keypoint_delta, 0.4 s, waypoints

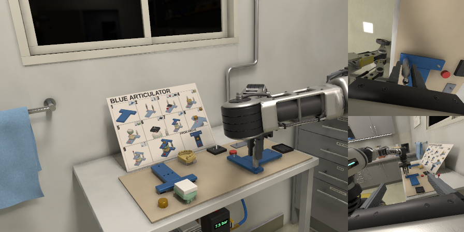R 633 205 1031, -91 15 -38, -39 -6 92, 110. L 245 400 849, 0 100 0, -43 0 90, 27. Base. Camera 474, -2 28 96, 100 8 0

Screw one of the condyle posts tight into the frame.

R500500500 L500500501506500470496500530 B499500500
